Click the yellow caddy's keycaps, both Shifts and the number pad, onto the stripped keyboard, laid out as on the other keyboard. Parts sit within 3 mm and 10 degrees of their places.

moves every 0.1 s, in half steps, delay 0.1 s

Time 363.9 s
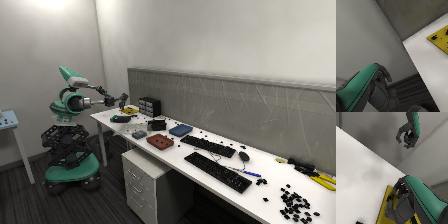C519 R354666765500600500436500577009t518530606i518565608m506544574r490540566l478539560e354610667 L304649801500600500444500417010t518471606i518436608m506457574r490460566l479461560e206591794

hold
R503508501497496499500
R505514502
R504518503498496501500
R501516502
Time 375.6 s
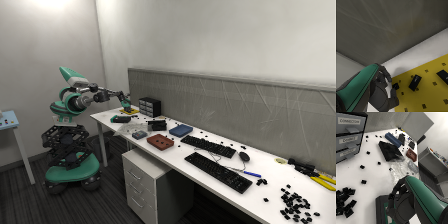C519 R393649686501600501567500425004t518534606i518560607m507545565r490543557l478541552e358587622 L368664792500600500446500416010t518471606i518436608m506457574r490460566l479461560e271596776

R515498468498538501500
R507498483498520501500
hold
hold
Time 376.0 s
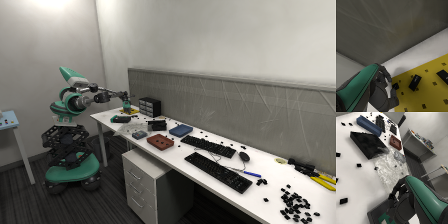C519 R397649678500600500540500408004t518534606i518560607m507545565r490543557l478541552e358588622 L368664791500600500446500416010t518471606i518436608m506457574r490460566l479461560e271596776

hold
hold
hold
R498500501
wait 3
L500508500502502499500
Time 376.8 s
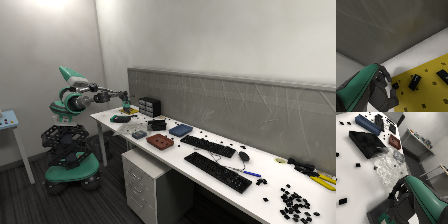C519 R396649678500600500540500408004t518534606i518560607m507545565r490543557l478541552e358588622 L368664791500600500446500416010t518471606i518436608m506457574r490460566l479461560e271596776

L500518500503504496500
L500522500
L501518502
L500510500
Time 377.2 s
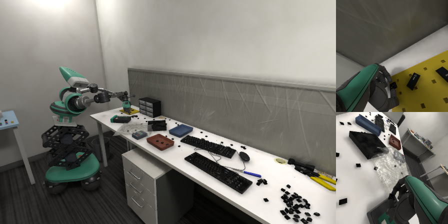C519 R396649678500600500540500408004t518534606i518560607m507545565r490543557l479541552e358588622 L369668792502600501445502417010t518471606i518436608m506457574r490460566l479461560e271597777

hold
hold
L500502500
hold
hold
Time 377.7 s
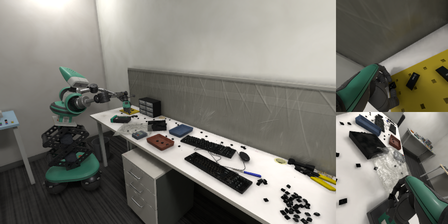C519 R396649678500600500540500408004t518534606i518560607m507545565r490543557l478541552e358588622 L369669792502600501445502417010t518471606i518436608m506457574r490460566l479461560e271598777

hold
L499504498i499499500
hold
L499504498499500503500
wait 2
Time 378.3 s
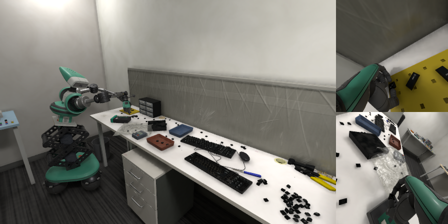C519 R396649678500600500540500408004t518534606i518560607m507545565r490543557l479541552e358588622 L369669791501600501445501417009t518471606i518436607m506457574r490460566l479461560e272598777

Lt500500501
hold
Lt500497501i500502501
Lt500495500i500504501
hold
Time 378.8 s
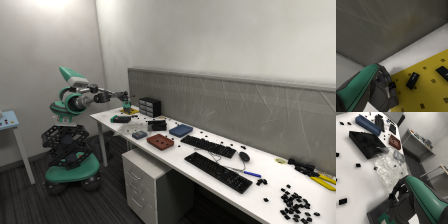C519 R396649678500600500540500408004t518534606i518560607m507545565r490543557l478541552e358588622 L369669791501600501445501417009t517470606i518436607m506457574r490460566l479461560e272598777

R501500502 Li501505500
Lt500503500i500501500
L499504498500500500500t500500499i500502499m500499499r500500499l500500499
Lt500499498i500503498m500500497r500500497l501500497
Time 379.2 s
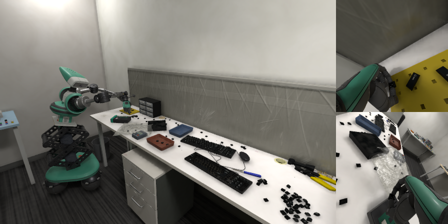C519 R396649678500600500540500408004t518534606i518560607m507545565r490543557l478541552e358588623 L369669792501600501445501417004t517467606i518439608m506457574r490460566l479461560e272598777

Lt501497499
Lm500500497r500500497
Li500503500m500500497r500500497l500500497
L500502500t500497499m500500497
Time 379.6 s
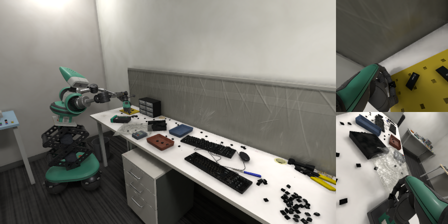C519 R396649678500600500540500408004t518534606i518560607m507545565r490543557l478541552e358588623 L369669791501600501445501417004t518467605i518440606m506457571r491460563l479461557e272598777

L500498500m500500497r500500497
L500488500m500500497l500499498
L499474498500502500500
L496460493500508500500t500497499i500504499m500499498r499499498
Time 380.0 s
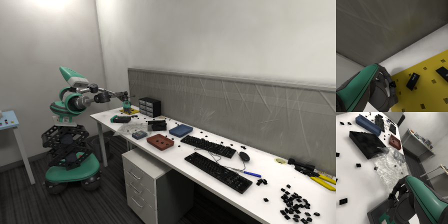C519 R397649678500600500540500408004t518534606i518560607m507545565r490543557l478541552e358588623 L369668791501600501445501417003t518467606i518440608m506457567r491460560l479461554e271598777

L494456483500518500500
L488462463500542500500i501504498m500499498l500499499e466470522
L482470444500562500500
L480472434498574501500t501496499i501504498r500498499
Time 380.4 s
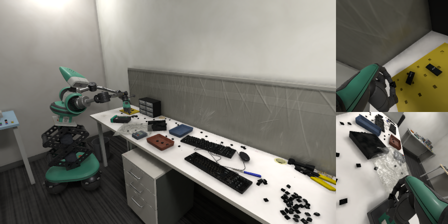C519 R397649678500600500540500408004t518534606i518560607m507545565r490543557l479541552e358588623 L368660787501600501432501426004t518467606i518440608m506456565r490460558l478460553e267593780

L480474430498578501500
L480476430498580501500e463500524
L480478430498580501500e471502517
L480480430498580501500
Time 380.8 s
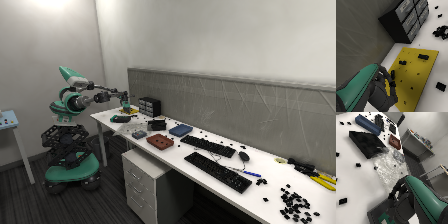C519 R397649678500600500540500408004t518534606i518560607m507545565r490543557l479541552e358588623 L363654771500600500402500480004t518466606i518440608m506455564r490458557l478459552e258591786

L480480430498580501500
L479486428498578501500
L480488430500578500500
L480490430498580501500e520530492
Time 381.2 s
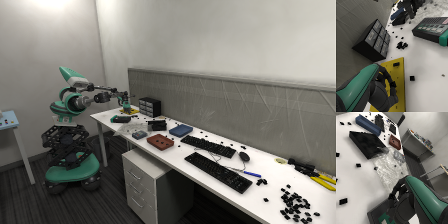C519 R397649678500600500540500408004t518534606i518560607m507545565r490543557l478541552e358588623 L358651757500600501407500536004t518466606i518440608m506455564r490458557l478459552e255596788

L480492430498580501500e533528485
L481492431497578499500e537526481
L482496435498570501500e537524476
L487494453498554501500e531512477
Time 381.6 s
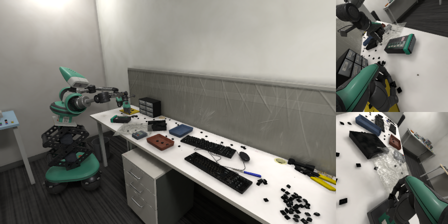C519 R397649678500600500540500408004t518534606i518560607m507545565r490543557l479541552e358588623 L354649742500600500441500581004t518466606i518440608m506455564r490458557l478459552e261601785

L491496469498536501500
L494498485
L497500495500504500500
hold
